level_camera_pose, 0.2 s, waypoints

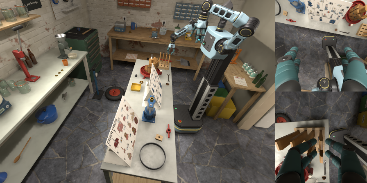R 494 829 1777, 1 100 0, 98 0 -21, 21, tips 19 -19 131, 19 19 131, -19 19 131, -19 -19 131. L 480 376 1091, 0 100 0, -2 0 100, 112, tips 19 66 131, 19 -66 131, -19 -66 131, -19 66 131. Base. Camera 1022, 4 66 75, 100 -6 0
R623707694501600500598500479021t500500500i500500500m500500500r500500500 L620594523500600500498500600112t500500500i500500500m500500500r500500500 B500500500

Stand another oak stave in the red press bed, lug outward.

R623712694500600500598500479021
